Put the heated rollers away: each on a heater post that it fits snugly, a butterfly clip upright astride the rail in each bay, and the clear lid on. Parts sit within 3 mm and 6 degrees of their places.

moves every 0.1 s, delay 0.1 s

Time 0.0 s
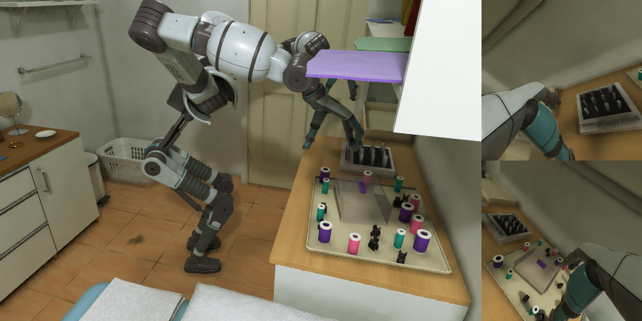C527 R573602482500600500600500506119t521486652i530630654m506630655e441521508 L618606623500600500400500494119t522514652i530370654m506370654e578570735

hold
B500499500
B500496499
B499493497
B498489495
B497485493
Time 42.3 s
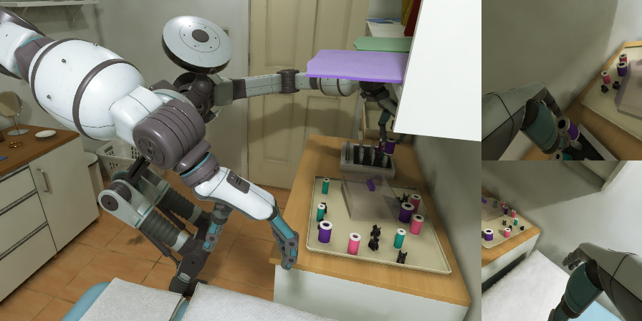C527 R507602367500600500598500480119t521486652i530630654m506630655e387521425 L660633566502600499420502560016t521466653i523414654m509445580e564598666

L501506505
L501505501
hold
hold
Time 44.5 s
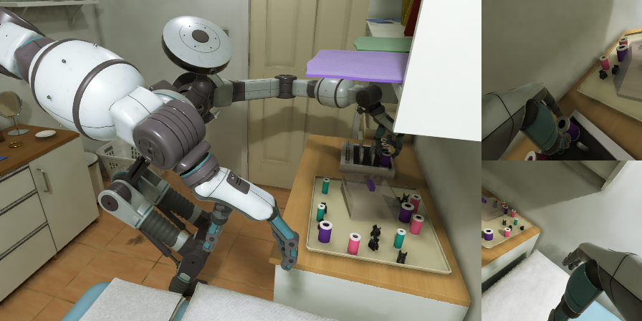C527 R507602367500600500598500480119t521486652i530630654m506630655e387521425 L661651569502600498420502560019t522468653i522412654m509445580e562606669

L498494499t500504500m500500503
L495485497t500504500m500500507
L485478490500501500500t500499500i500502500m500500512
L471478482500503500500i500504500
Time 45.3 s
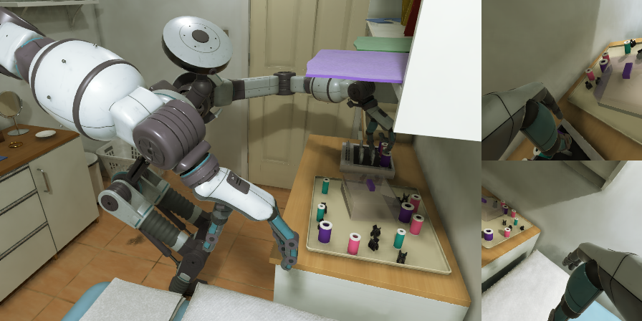C527 R507602367500600500598500480119t521486652i530630654m506630655e387521425 L646641559502600498425503566021t522470653i522412654m509446592e561602671

L452499470500512501500t500497500i500503500m499500500e500500500
L452500470500513502500t500502501i500498501m500500501e502500497
L451500469501513502500i500500501
L451501469501513501500t500502500
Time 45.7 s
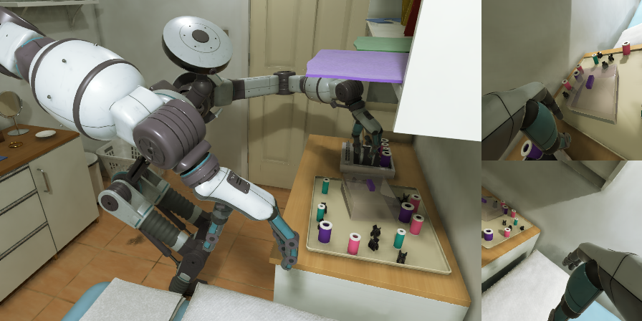C527 R507602367500600500598500480119t521486652i530630654m506630655e387521425 L626640547502600499437502577018t522468653i522414654m508446592e561601671

L451501469500512501500i500501500
L451502469500512501500e507500489
L451502470500512501500e508499487
L452504470500512501500e509500484
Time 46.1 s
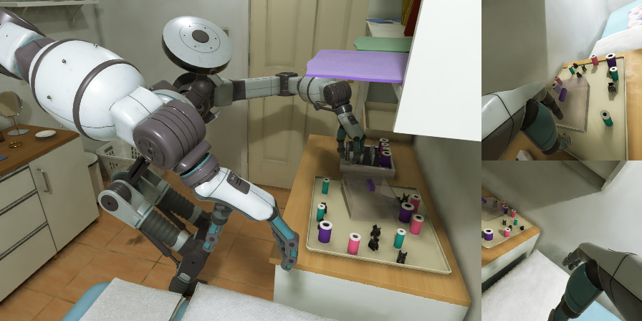C527 R507602367500600500598500480119t521486652i530630654m506630655e387521425 L606641535501600500451501587020t521470653i523414655m509446593e563602667

L458509474500509501500
L469514480500505501500
L481517488
L492517495
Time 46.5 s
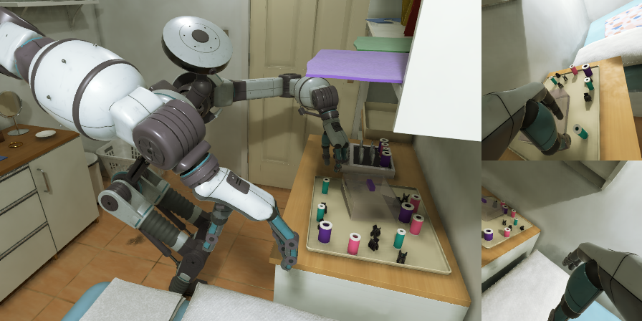C527 R507602367500600500598500480119t521486652i530630654m506630655e387521425 L589644524501600500462500593020t521470653i523414655m509446593e567603661

L498512499
L500507500
hold
L500500500
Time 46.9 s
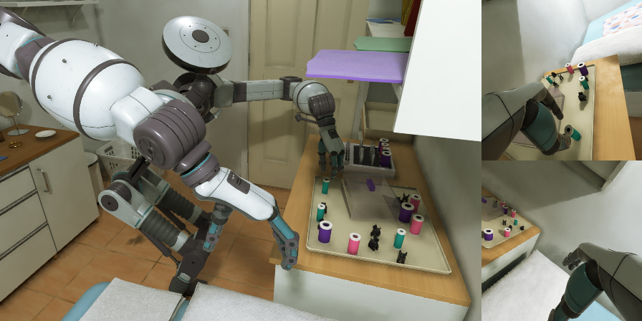C527 R507602367500600500598500480119t521486652i530630654m506630655e387521425 L587649523500600500462500593020t521470653i523414655m509446593e567606661

hold
hold
L500510500
L499519499t500498500i500502500
L499523500t500495500i501506500e499508500
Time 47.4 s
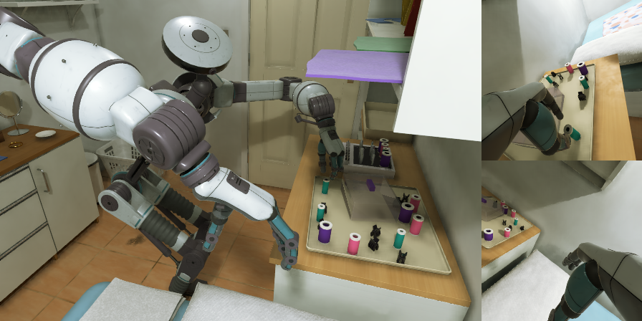C527 R507602367500600500598500480119t521486652i530630654m506630655e387521425 L587651523500600500462500593020t521470653i523414655m509446593e567607661

L500517500
L500509500t500496500i501506500
Lt500496500i500505500
L500500500t500496500i500505500
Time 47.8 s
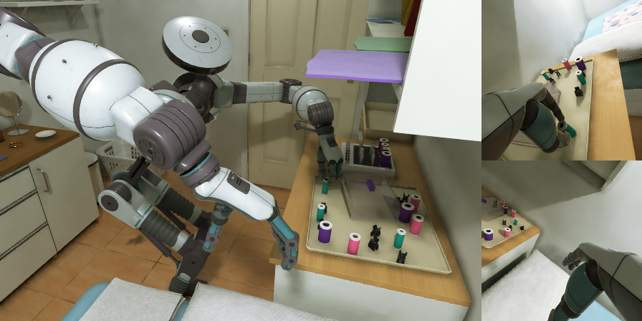C527 R507602367500600500598500480119t521486652i530630654m506630655e387521426 L587657523500600500462500593011t522465653i524421655m509446593e566609661

Lt500499500i500503500
Lt500496499i501506499m500500499
Lt501490497i502510496m500500496
Lt501486496i502514495
Lm500500496
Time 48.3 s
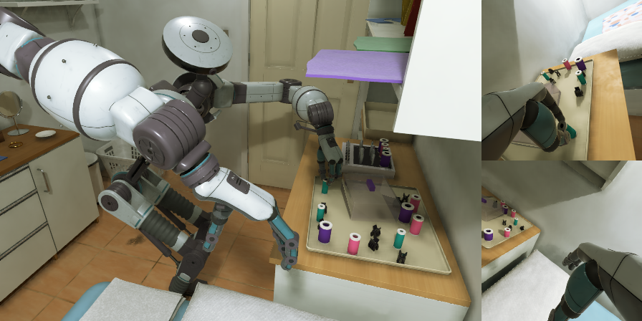C527 R507602367500600500598500480119t521486652i530630654m506630655e387521426 L587657523500600500462500593008t522463653i524424654m509446589e566609661

Lt501486496m500500496
L500494500m500500496
L500482500m500500496
L504468504
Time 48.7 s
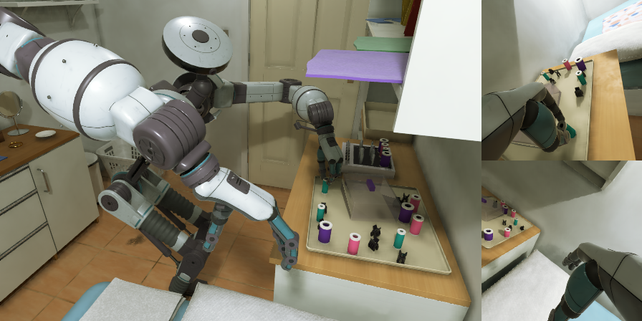C527 R507602367500600500598500480119t521486652i530630654m506630655e387521426 L587654523500600500462500593007t522463653i524424654m509445585e566608661

L510458511500501500500m500500496
L519457522e493478514
L527462531m500500497e489481520
L533473538500501500500m500499497e487488521
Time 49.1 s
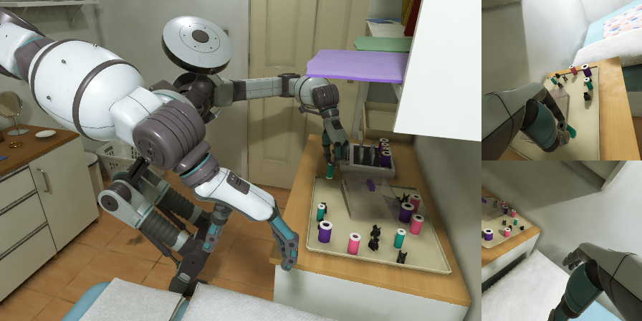C527 R507602367500600500598500480119t521486652i530630654m506630655e387521425 L592640529500600500463501593007t522463653i524424654m509445581e565603664

L536482541e485495524
L538489543e485498522
L539493544501501500500e486500520
L539497544e487502518
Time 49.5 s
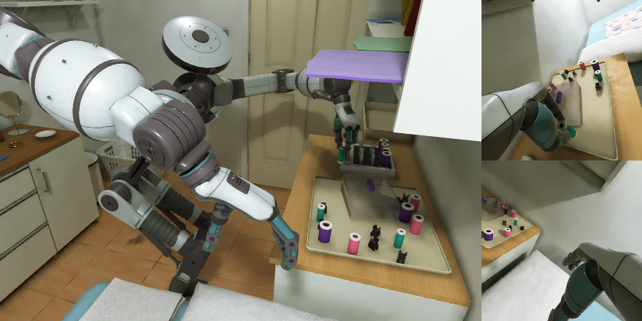C527 R507602367500600500598500480119t521486652i530630654m506630655e387521425 L607633545500600499464501593008t522462653i524424654m509444578e559599673

L539499544500501500500e490503513
L539500544500501500500e491503511
L540501545e491502511
L539500544500501500500e494501507
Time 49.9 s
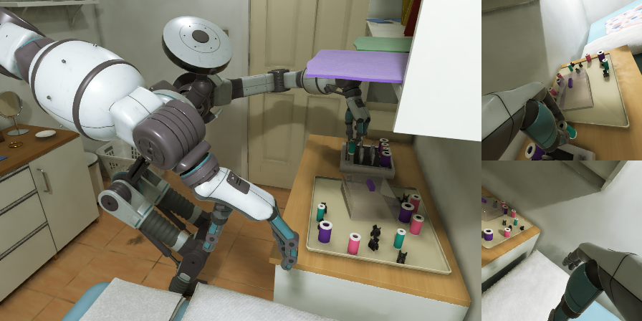C527 R507602367500600500598500480119t521486652i530630654m506630655e387521426 L625632566500600499466501594008t522462653i524424654m509444578e554601680

L539500544e496501505
L539499544
L539501544501501500500
L539500544
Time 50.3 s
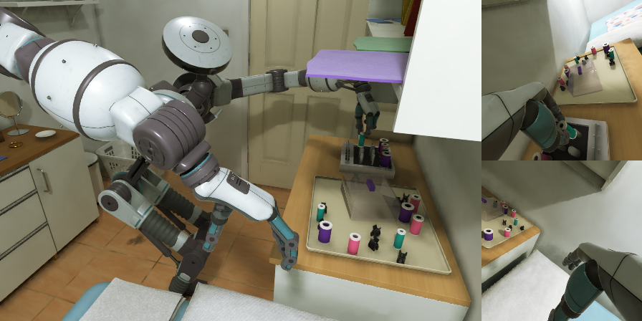C527 R507602367500600500598500480119t521486652i530630654m506630655e387521426 L640632584500600499467501594008t522462653i524424654m509444578e553602682

L539501543e505499494
L537501541501501499500e506496493
L534501537
L526503530
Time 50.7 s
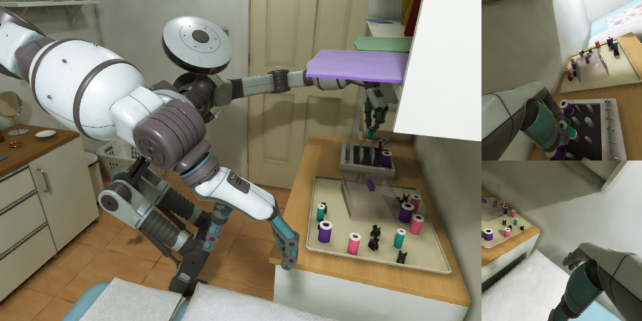C527 R507602367500600500598500480119t521486652i530630654m506630655e387521426 L654632599500600499469501595008t522462653i524424654m509444578e554602680

L517504519
L509505510
L504505504
L501505501500500500500
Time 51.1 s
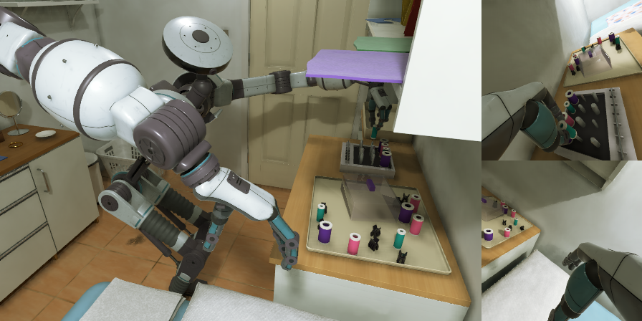C527 R507602367500600500598500480119t521486652i530630654m506630655e387521426 L660634606500600499469501595008t522462653i524424654m509444578e556602677

hold
hold
hold
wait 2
L500505499501500499500
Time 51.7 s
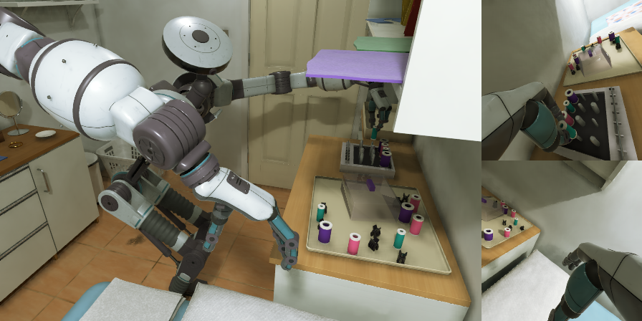C527 R507602367500600500598500480119t521486652i530630654m506630655e387521426 L660635606500600499469501595008t522462653i524424654m509444578e556603677

L499510498
L499514498
L500515500
L501521500e498505502
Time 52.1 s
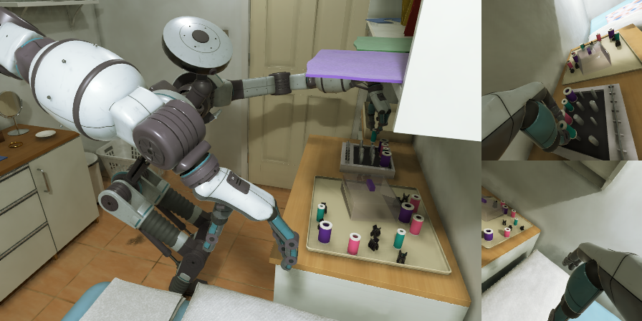C527 R507602367500600500598500480119t521486652i530630654m506630655e387521426 L660639605501600500469500595008t522462653i524424654m509444578e556604678

L500526500
L500525500
L500520500t501490497i502510497
L500511500t500497499i500503499
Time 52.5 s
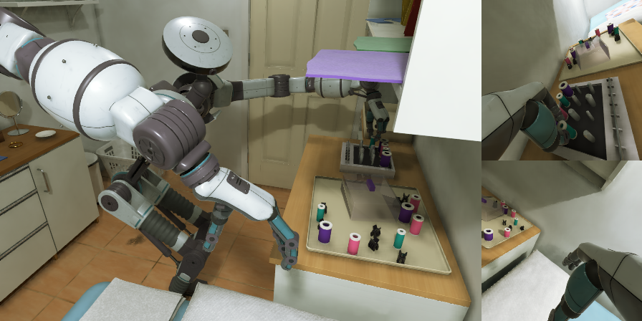C527 R507602367500600500598500480119t521486652i530630654m506630655e387521426 L660649606501600500469500595008t522463653i524424654m509444578e555608678

L500506499t500501500i500499500
hold
L500500500i500499500
Lt501500500
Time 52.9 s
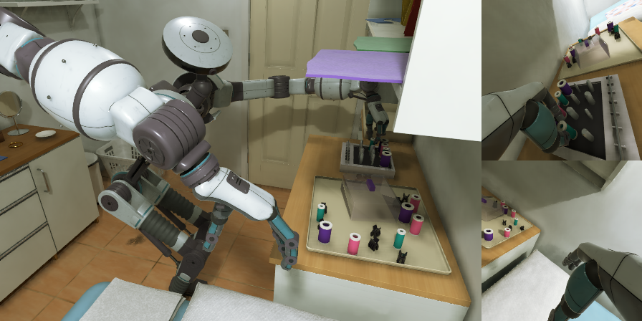C527 R507602367500600500598500480119t521486652i530630654m506630655e387521426 L660651605501600500469500595011t521465653i524422655m509444578e555608678

L500500500t500502500i499497500
Lt500503500
L499497498i500498500
L496488493t500505500i499495500m500501505
